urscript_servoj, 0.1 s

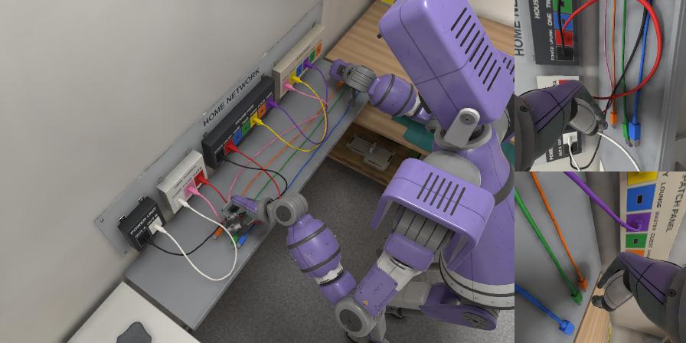R joints 37 30 -7 108 -16 -78 -6, 516 -424 48, 0 -75 -66, 100 0 0, 8, tips 15 30 124, 15 63 125, 7 43 74, -10 40 66. L joints 26 23 -8 124 -10 -70 -25, 501 298 49, 34 67 -66, -89 45 0, 0, tips 15 -37 124, 16 -56 126, 6 -44 74, -10 -40 66. Torso joints 410. Base. Camera 102 661 1077, 35 -45 -82, -82 -58 -3
servoj([0.6410, 0.5295, -0.1189, 1.8869, -0.2792, -1.3673, -0.1012]) # right
rq_move(235) # right
set_thumb([0.015, 0.030, 0.124]) # right
set_index([0.015, 0.063, 0.125]) # right
set_middle([0.007, 0.043, 0.074]) # right
set_ring([-0.010, 0.040, 0.066]) # right
servoj([0.4614, 0.3956, -0.1416, 2.1665, -0.1768, -1.2146, -0.4382]) # left
rq_move(255) # left
set_thumb([0.015, -0.037, 0.124]) # left
set_index([0.016, -0.056, 0.126]) # left
set_middle([0.006, -0.044, 0.074]) # left
set_ring([-0.010, -0.040, 0.066]) # left
set_torso([0.410])
set_base([0.000, 0.000, 0.0000])

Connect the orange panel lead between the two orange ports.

rq_move(234) # right
set_thumb([0.014, 0.030, 0.124]) # right
servoj([0.4579, 0.3851, -0.1366, 2.1333, -0.2018, -1.1923, -0.4202]) # left
set_thumb([0.015, -0.038, 0.125]) # left
